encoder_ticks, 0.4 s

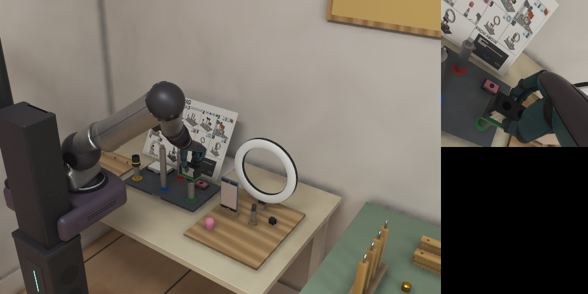R joints 74 54 67 127 63 -31 -104, 470 -85 906, 0 1 -100, 100 -1 0, 26, tips 16 24 124, 24 65 126, 6 66 125, -10 43 56, -22 42 51. Torso joints 704. Base. Camera -679 -1016 1781, 72 50 -47, 58 -81 2
2894,2667,2811,3495,2763,1696,867,26,16,24,124,24,65,126,6,66,125,-10,43,56,-22,42,51,704,0,0,2048

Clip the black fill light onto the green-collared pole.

2885,2713,2795,3492,2708,1671,888,11,20,53,115,22,49,120,5,54,120,-10,43,56,-22,42,51,704,0,0,2048
